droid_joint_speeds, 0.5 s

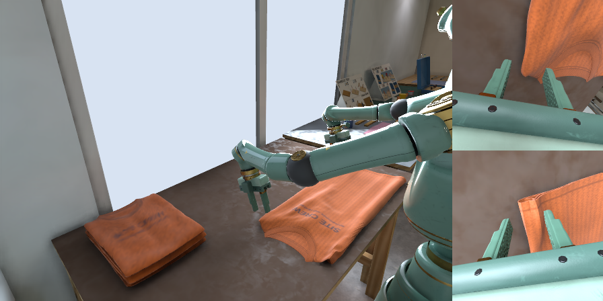R joints 63 29 -60 53 112 -127 -27, 511 -307 52, -35 -1 -94, -94 -1 35, 48. L joints 65 30 -64 53 114 -125 -27, 511 305 54, -34 -1 -94, -94 0 34, 48. Torso joints 361. Base. Camera -24 945 632, 68 -62 -39, -69 -73 -5

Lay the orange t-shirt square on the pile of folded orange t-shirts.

[-0.10, 0.33, 0.13, 0.77, -0.07, 0.08, 0.29, 0.45, -0.07, 0.32, 0.13, 0.72, -0.08, 0.07, 0.28, 0.45, 0.000, 0.000, 0.000, 0.000]
